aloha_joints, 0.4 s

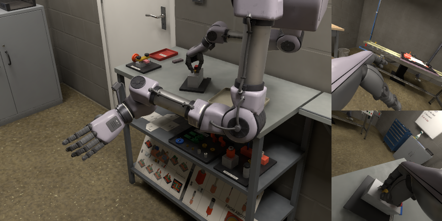R joints -6 23 98 26 -55 -6, 458 -391 90, 2 -2 -100, 99 14 1, 9, tips 15 31 124, 21 53 126, 5 56 126, -12 43 55, -28 40 51. L joints -6 9 107 126 66 -47, 492 392 176, 81 27 -51, 24 -96 -12, 96, tips 15 12 123, 26 -105 124, 5 -106 125, -16 -106 122, -40 -102 103. Torso joints 647. Base. Camera -154 1020 734, 42 -76 -49, -89 -46 -4
[-0.111, 0.157, 1.871, 2.201, 1.160, -0.825, 1.00, 0.015, 0.012, 0.123, 0.026, -0.105, 0.124, 0.005, -0.106, 0.125, -0.016, -0.106, 0.122, -0.040, -0.102, 0.103, -0.096, 0.410, 1.718, 0.450, -0.952, -0.106, 0.09, 0.015, 0.031, 0.124, 0.021, 0.053, 0.126, 0.005, 0.056, 0.126, -0.012, 0.043, 0.055, -0.028, 0.040, 0.051, 0.647, 0.000, 0.000, 0.000]

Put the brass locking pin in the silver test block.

[-0.115, 0.157, 1.873, 2.200, 1.160, -0.825, 1.00, 0.015, 0.012, 0.123, 0.026, -0.105, 0.124, 0.005, -0.106, 0.125, -0.016, -0.106, 0.122, -0.040, -0.102, 0.103, -0.187, 0.458, 1.842, 0.441, -0.925, -0.065, 0.14, 0.015, 0.028, 0.124, 0.021, 0.056, 0.126, 0.005, 0.060, 0.126, -0.012, 0.042, 0.056, -0.027, 0.040, 0.051, 0.647, 0.000, 0.000, 0.000]
